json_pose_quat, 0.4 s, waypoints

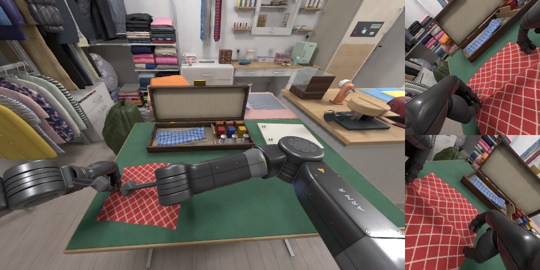R 424 69 824, 1 -1 -100, 99 11 0, 40, tips 15 19 125, 24 74 126, 6 74 126, -10 40 66, -21 39 59. L 429 277 837, 1 0 -100, -99 10 -1, 0, tips 17 -36 123, 24 -47 125, 4 -42 123, -10 -43 56, -22 -42 50. Base. Head -3 30. Camera 170 -2 1269, 77 -5 -64, -5 -100 1
{"right": {"position": [0.424, 0.069, 0.824], "rotation": [0.006, 0.668, 0.744, -0.002], "gripper": 0.040, "thumb": [0.015, 0.019, 0.125], "index": [0.024, 0.074, 0.126], "middle": [0.006, 0.074, 0.126], "ring": [-0.010, 0.040, 0.066], "little": [-0.021, 0.039, 0.059]}, "left": {"position": [0.429, 0.277, 0.837], "rotation": [0.003, -0.669, 0.743, -0.005], "gripper": 0.000, "thumb": [0.017, -0.036, 0.123], "index": [0.024, -0.047, 0.125], "middle": [0.004, -0.042, 0.123], "ring": [-0.010, -0.043, 0.056], "little": [-0.022, -0.042, 0.050]}, "base": [0.000, 0.000, 0.000], "head": [-0.051, 0.524]}

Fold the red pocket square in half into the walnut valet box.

{"right": {"gripper": 0.056, "thumb": [0.015, 0.012, 0.125], "index": [0.024, 0.082, 0.126], "middle": [0.006, 0.083, 0.126]}, "left": {"position": [0.429, 0.277, 0.839], "thumb": [0.017, -0.049, 0.118], "index": [0.021, -0.040, 0.122], "middle": [0.005, -0.038, 0.120], "ring": [-0.011, -0.042, 0.056], "little": [-0.021, -0.042, 0.050]}}
